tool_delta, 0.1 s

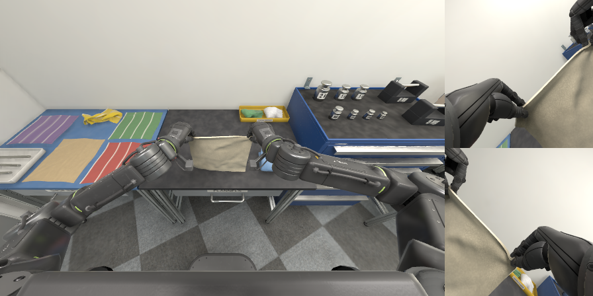R 100 379 370, -15 82 55, -22 -57 79, 0, tips 12 33 105, 19 41 105, 7 44 107, -9 36 47, -19 35 43. L -110 380 369, 14 82 55, -20 57 -80, 0, tips 14 -33 106, 21 -43 106, 2 -40 105, -9 -36 47, -18 -35 43. Base. Head 0 50. Camera 1447, 0 77 64, 100 0 0

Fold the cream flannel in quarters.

R499494516503500500500t503518493i498491496m497490495r500499500l500500500 L498506516497500500500t500478492i496510496m503506496r500500500l501501500 B500500500 E501500
